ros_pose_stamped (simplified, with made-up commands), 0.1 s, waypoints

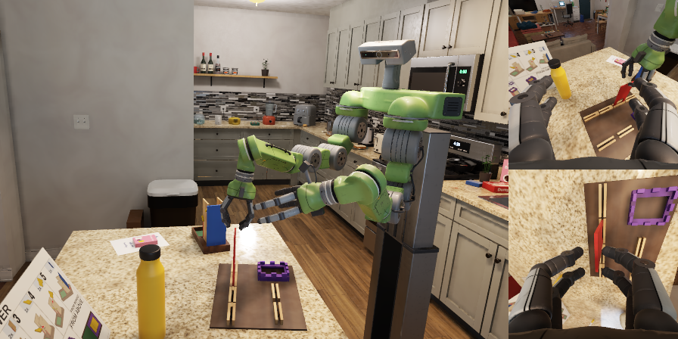R 623 146 1143, 16 3 -99, -97 19 -16, 27, tips 18 -22 146, 18 21 146, -18 21 146, -18 -21 146. L 567 393 1288, 74 -55 -38, -60 -80 0, 120, tips 19 68 147, 18 -68 147, -18 -68 147, -18 68 147. Base. Camera 811 1318 1620, -20 -95 -24, -98 19 4
right_pose: {position: {x: 0.6233, y: 0.1463, z: 1.1430}, orientation: {x: -0.635, y: 0.768, z: -0.041, w: 0.073}}
right_gripper: {position: 0.0266}
right_thumb: {thumb_x: 0.0185, thumb_y: -0.0215, thumb_z: 0.1465}
right_index: {index_x: 0.0184, index_y: 0.0211, index_z: 0.1465}
right_middle: {middle_x: -0.0184, middle_y: 0.0214, middle_z: 0.1463}
right_ring: {ring_x: -0.0184, ring_y: -0.0215, ring_z: 0.1463}
left_pose: {position: {x: 0.5668, y: 0.3926, z: 1.2882}, orientation: {x: 0.788, y: -0.264, z: 0.528, w: 0.175}}
left_gripper: {position: 0.1200}
left_thumb: {thumb_x: 0.0188, thumb_y: 0.0678, thumb_z: 0.1467}
left_index: {index_x: 0.0184, index_y: -0.0682, index_z: 0.1470}
left_middle: {middle_x: -0.0184, middle_y: -0.0678, middle_z: 0.1469}
left_ring: {ring_x: -0.0184, ring_y: 0.0682, ring_z: 0.1469}
base: {forward: 0.0000, left: 0.0000, turn_left: 0.000}

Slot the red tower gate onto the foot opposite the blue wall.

right_pose: {position: {x: 0.6236, y: 0.1483, z: 1.1370}, orientation: {x: -0.631, y: 0.771, z: -0.040, w: 0.075}}
right_gripper: {position: 0.0265}
right_thumb: {thumb_x: 0.0187, thumb_y: -0.0207, thumb_z: 0.1465}
right_index: {index_x: 0.0184, index_y: 0.0197, index_z: 0.1465}
right_middle: {middle_x: -0.0184, middle_y: 0.0207, middle_z: 0.1462}
right_ring: {ring_x: -0.0184, ring_y: -0.0205, ring_z: 0.1463}
left_pose: {position: {x: 0.5673, y: 0.3937, z: 1.2875}, orientation: {x: 0.786, y: -0.268, z: 0.527, w: 0.182}}
left_gripper: {position: 0.1196}
left_thumb: {thumb_x: 0.0188, thumb_y: 0.0677, thumb_z: 0.1468}
left_index: {index_x: 0.0184, index_y: -0.0681, index_z: 0.1470}
left_middle: {middle_x: -0.0184, middle_y: -0.0677, middle_z: 0.1469}
left_ring: {ring_x: -0.0184, ring_y: 0.0681, ring_z: 0.1470}
base: {forward: -0.0001, left: 0.0004, turn_left: 0.000}
